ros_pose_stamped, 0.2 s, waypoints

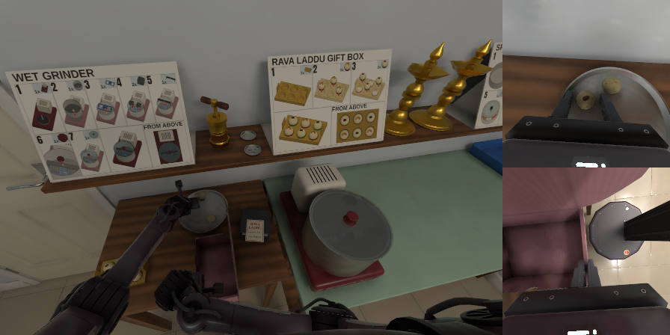R 273 108 873, 1 -21 -98, -100 -4 0, 5. L 687 194 828, 61 0 -79, 0 -100 0, 50. Base. Head -9 46. Camera 135 -10 1602, 69 -11 -72, -15 -99 0
right_pose: {position: {x: 0.2727, y: 0.1078, z: 0.8733}, orientation: {x: 0.716, y: -0.690, z: 0.076, w: 0.072}}
right_gripper: {position: 0.0055}
left_pose: {position: {x: 0.6865, y: 0.1937, z: 0.8281}, orientation: {x: 0.947, y: -0.002, z: 0.322, w: 0.001}}
left_gripper: {position: 0.0504}
base: {forward: 0.0000, left: 0.0000, turn_left: 0.000}
head: {pan: -0.151, tilt: 0.801}

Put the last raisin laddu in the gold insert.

right_pose: {position: {x: 0.2728, y: 0.1078, z: 0.8733}, orientation: {x: 0.716, y: -0.690, z: 0.075, w: 0.072}}
right_gripper: {position: 0.0000}
left_pose: {position: {x: 0.6864, y: 0.1937, z: 0.8284}, orientation: {x: 0.946, y: -0.001, z: 0.325, w: 0.002}}
left_gripper: {position: 0.0474}
base: {forward: 0.0000, left: -0.0001, turn_left: 0.000}
